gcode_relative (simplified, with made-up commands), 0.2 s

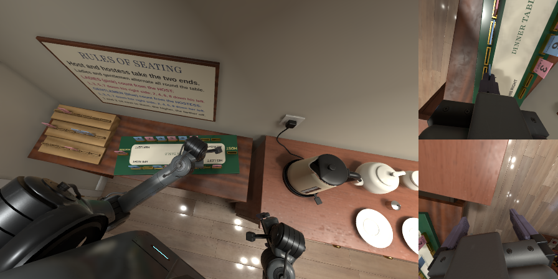R 252 -204 936, 0 0 -100, -69 -73 0, 94. L 339 176 912, 0 0 -100, 83 55 0, 2. Base. Camera 208 31 1674, 31 20 -93, 55 -84 0

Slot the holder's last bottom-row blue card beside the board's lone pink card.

T2 G91 G1 X7.1 Y-21.4 Z-15.6 A0.0 B0.0 C0.0 S0.0
